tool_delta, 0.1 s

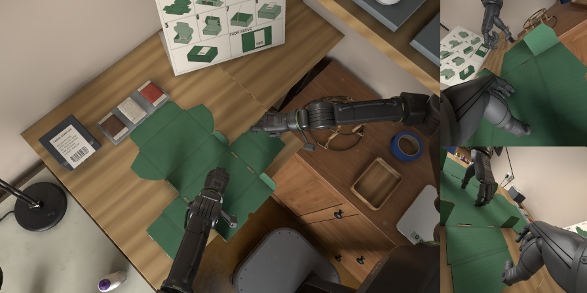R 186 890 328, -21 98 3, -97 -21 10, 25, tips 13 13 91, 13 65 91, 5 37 62, -9 34 56, -18 33 50. L 54 928 162, -2 100 2, -37 1 -93, 66, tips 12 1 104, 18 -78 106, 4 -79 105, -11 -79 102, -23 -80 90. Base. Camera 943, 6 95 30, 100 -6 0

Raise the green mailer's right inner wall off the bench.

R486490506500500500499t501500499i500499500m500500499r499500500l500500501 L500500511499501500485t503491501i500500500m500493501r500500500l500500500 B500500500
